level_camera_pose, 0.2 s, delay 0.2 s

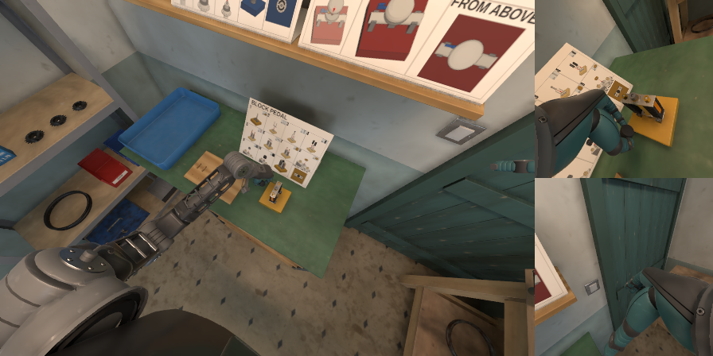R 415 234 134, 0 82 57, 100 0 -1, 96, tips 15 -12 123, 21 106 124, 4 106 125, -13 107 122. L -22 722 330, -12 99 3, -93 -10 -36, 12, tips 15 -27 124, 15 -64 125, 7 -45 63, -10 -43 56. Base. Head 31 64. Camera 846, 0 90 44, 100 0 0
R604558283500582557600500499096t500500500i500500500m500500500r500500500 L495680333488599503407490464012t500500500i500500500m500500500r500500500 B500500500 E500500

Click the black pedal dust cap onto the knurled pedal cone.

R604559283 L503670329501590457402492481000t501488497i502512497
